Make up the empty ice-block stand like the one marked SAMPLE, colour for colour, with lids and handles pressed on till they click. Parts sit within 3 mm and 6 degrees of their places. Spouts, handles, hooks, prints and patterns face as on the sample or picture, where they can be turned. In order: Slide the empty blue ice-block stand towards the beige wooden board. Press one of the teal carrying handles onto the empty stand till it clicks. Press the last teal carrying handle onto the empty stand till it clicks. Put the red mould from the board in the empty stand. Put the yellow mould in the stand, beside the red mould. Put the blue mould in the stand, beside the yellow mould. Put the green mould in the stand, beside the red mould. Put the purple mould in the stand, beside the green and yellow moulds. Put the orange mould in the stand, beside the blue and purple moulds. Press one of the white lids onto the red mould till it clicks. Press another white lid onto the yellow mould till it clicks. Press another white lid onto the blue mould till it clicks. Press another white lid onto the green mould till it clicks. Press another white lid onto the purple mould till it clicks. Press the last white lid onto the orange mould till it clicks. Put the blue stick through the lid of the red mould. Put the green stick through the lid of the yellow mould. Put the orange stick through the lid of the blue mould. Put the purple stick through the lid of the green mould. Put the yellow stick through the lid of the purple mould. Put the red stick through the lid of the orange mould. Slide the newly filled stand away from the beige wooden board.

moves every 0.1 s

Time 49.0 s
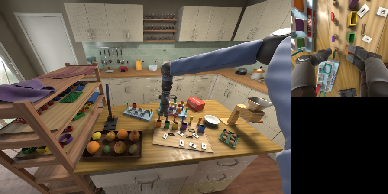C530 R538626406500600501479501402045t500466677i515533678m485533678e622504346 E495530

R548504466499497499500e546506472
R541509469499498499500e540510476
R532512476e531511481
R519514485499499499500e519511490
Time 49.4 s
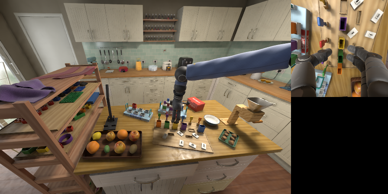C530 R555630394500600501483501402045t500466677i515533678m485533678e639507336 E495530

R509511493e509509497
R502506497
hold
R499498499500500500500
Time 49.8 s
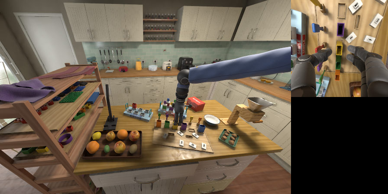C530 R558634393500600500483500401045t500466677i515533678m485533678e641509335 E495530

hold
hold
hold
hold
R498499499
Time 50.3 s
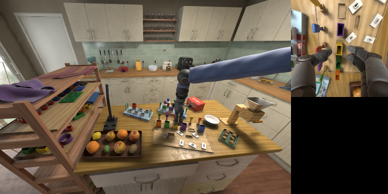C530 R558633393500600500483500401045t500466677i515533678m485533678e641509335 E495530

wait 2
R499498499
hold
R499501499t500505500i500495500m500494500
R499506499
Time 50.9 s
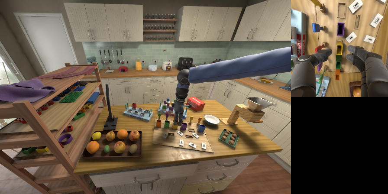C530 R558634393500600500483500401044t500466677i515532678m485533678e641509335 E495530

R499510499t500505500i500495500
R499511499t500505500i500495500m500494500
R499510499t500505500i500495500m500494500
R499507498t500505500i500495500m500494500
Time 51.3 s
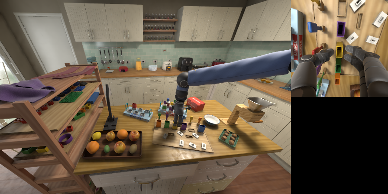C530 R558639393500600500483500401030t500473676i515526678m485525678e640512336 E495530

R499504498t500505500i500495500m500494500
Rt500505500i500495500m500494500
Rt500505500i500495500m500494500
Rt500505500i500495500m500494500
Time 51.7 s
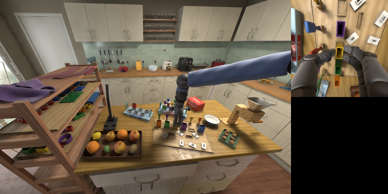C530 R558640393500600500483500401019t500478677i515521678m485519679e641513337 E495530

Rt500499500i500499500m500499499
Rt500505498i500497499m500496498
Rt500509496i500494497m500493496
R499495499t500513495i500492497m500490497
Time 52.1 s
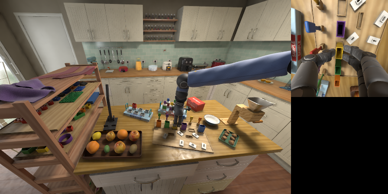C530 R558640393500600500483500401017t500479677i515519678m485518678e641513337 E495530

R499489499i500492497
R498479500m500491497e499489496
R496467501
R488457506
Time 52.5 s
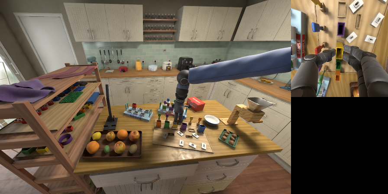C530 R557632393500600501483501401016t500480676i515519678m485518678e640508335 E495530

R478453514500501499500
R467457523500502499500e468477513
R459466530499503500500e459481520
R454476533499504500500e454488525
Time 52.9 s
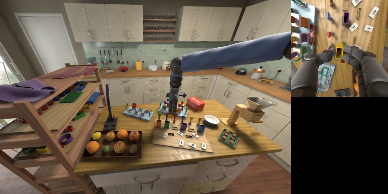C530 R545615402500600500481500402016t500480676i515519678m485518678e628499340 E495530

R452484534500505500500e451494528
R451490535500505500500e449499528
R451494535500505500500e448502527
R450497535500505500500e446506527
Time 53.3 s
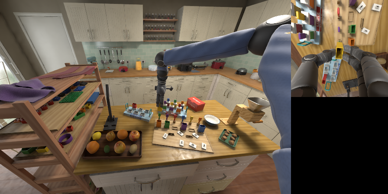C530 R525610417500600498474498404016t500480676i515519678m485518678e606496351 E495530

R450499535500506500500e446509525
R450502535501505501500e444512524
R451506535501505501500e443515522
R452510534501505500500
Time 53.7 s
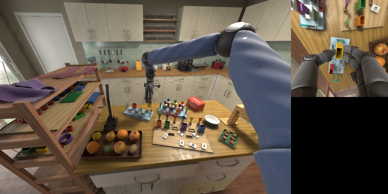C530 R504612432500600497466497406016t500480676i515519678m485517678e581500360 E495530

R453516533501504500500
R459522528501503500500
R470528521
R482527512
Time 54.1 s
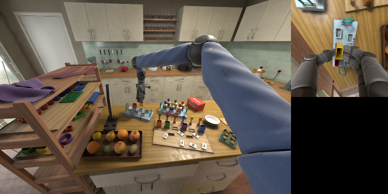C530 R487621445500600496462496408016t500480676i515519678m485517678e560510367 E495530

R493521505
R499512500
R500504499
hold
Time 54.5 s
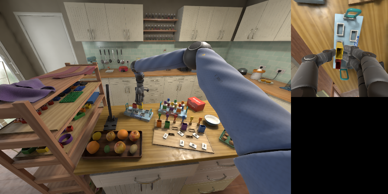C530 R485628446500600497462497408016t500480676i515519678m485517678e557514368 E495530

hold
hold
R499500498
R500501498501498501500
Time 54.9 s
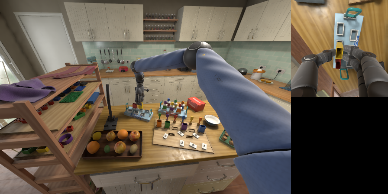C530 R485628446500600497462497408016t500480676i515519678m485517678e558515369 E495530

R500503498
R500504498
R499504498
R499504499
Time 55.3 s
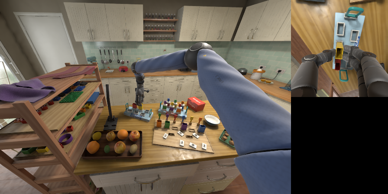C530 R485630446499600498464498407016t500480676i515519678m485517678e559515369 E495530

R499505499
R499505499
R499505499
R499504499
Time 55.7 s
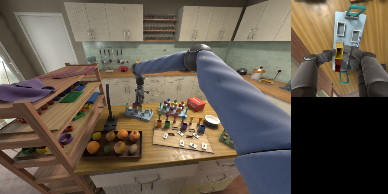C530 R485632446499600498464498407016t500480676i515519678m485518678e559517369 E495530

R499504498
R499504498
R500504498
R500504499
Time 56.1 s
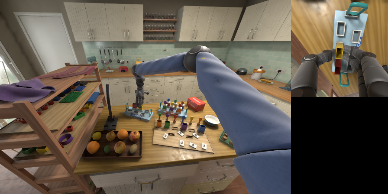C530 R485635446499600498464498407016t500480676i515519678m485517678e559519370 E495530

R499504499
R499498498
hold
R499499499
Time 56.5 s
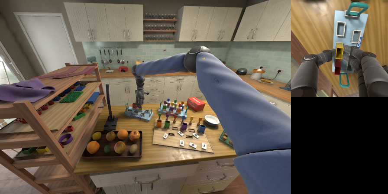C530 R485635446499600498464498407016t500480676i515519678m485518678e559519370 E495530

hold
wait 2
R499498499t500508497i500494498m500493498
Rt500503499i500498499m500498499
R499497499t500499500i500501500m500501500
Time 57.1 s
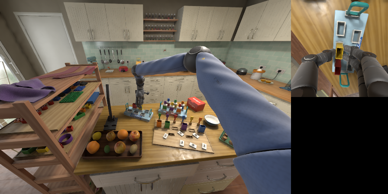C530 R485635446499600498464498407017t500479676i515519678m485518678e559519370 E495530

Rt500498500i500502500m500502500
Rt500497500i500503500m500503500
Rt500496500i500504500m500504500
Rt500488500i500512500m500513500
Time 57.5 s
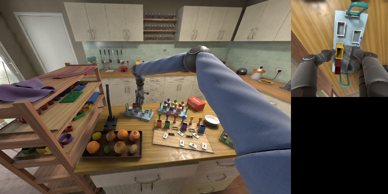C530 R485635446499600498464498407025t500475676i515523678m485522678e559519370 E495530

Rt500490500
Rt500492500
hold
hold
R500498498
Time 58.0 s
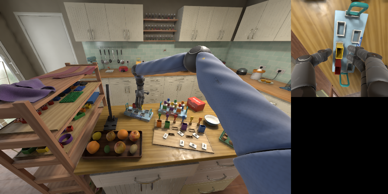C530 R485635446499600498464498407045t500466676i515533678m485533678e559519370 E495530

hold
hold
hold
R499493498
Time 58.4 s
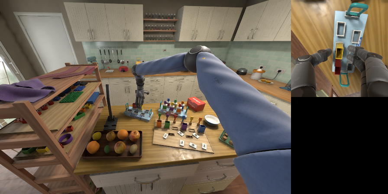C530 R486634446499600498464498407045t500466676i515533678m485533678e560519370 E495530

R502486497500499499500
R513480491
R526479484500499500500
R541483477500499500500
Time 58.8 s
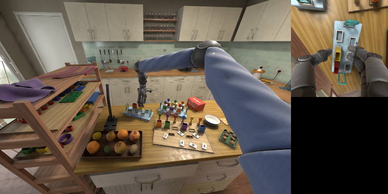C530 R494627442499600499465498406045t500466676i515533678m485533678e567513368 E495530

R551487474500498500500
R555492471e556489485
R555494471499498500500
R553497470499497499500
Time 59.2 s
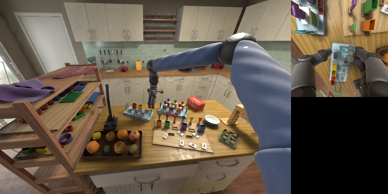C530 R516624430499600499468499405045t500466676i515533678m485533678e592507361 E495530

R553497470500496499500
R554498470500497499500e552497477
R555498470499497500500e550497475
R555499470499497499500
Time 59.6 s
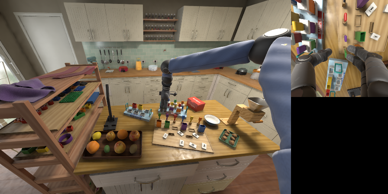C530 R540624418499600500473500404045t500466676i515533678m485533678e615505350 E495530

R554498471500497499500
R554499471500497499500
R555499471499496499500e546504468
R555499471499497499500e544504466
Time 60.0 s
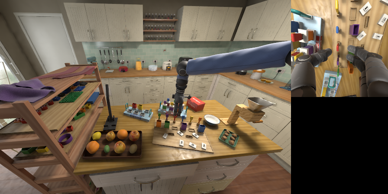C530 R563624407500600500478500403045t500466676i515533678m485533678e636506337 E495530

R554499471500497499500e544507464
R553501470500497499500e544511463
R554503470500497499500e542514462
R554505471499498499500e540517461
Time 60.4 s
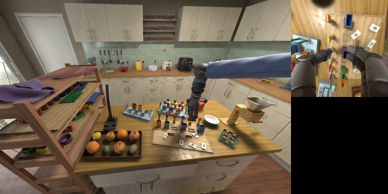C530 R587626395500600501482501402045t500466676i515533678m485533678e656510320 E495530

R552507472499498499500e538520461
R546510475e532521466
R536513480500499499500e525519472
R522514487
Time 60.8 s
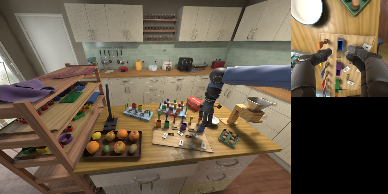C530 R605631386500600501484501401045t500466676i515533678m485533678e669518305 E495530

R510511493
hold
R500501499
R499498499500500500500
